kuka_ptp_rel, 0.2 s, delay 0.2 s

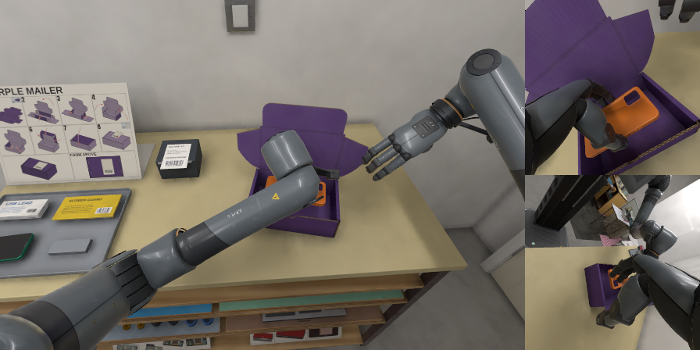R joints 52 44 -20 75 100 -105 -102, 617 -208 1035, 25 25 -94, -66 75 2, 75, tips 16 1 123, 28 92 125, 6 93 125, -17 92 121. L joints 36 17 -44 102 11 -88 56, 589 -3 953, 0 -5 -100, -100 3 0, 73, tips 17 -4 124, 28 -92 125, 6 -93 125, -17 -93 121. Torso joints 685. Base. Camera 131 13 1443, 70 11 -70, 15 -99 0

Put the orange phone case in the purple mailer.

R: GRIP(74.5)
L: PTP_REL {A1 -1.70, A2 -0.17, A3 -1.44, A4 -2.44, A5 -1.65, A6 3.63, A7 0.70}
L: GRIP(58.1)
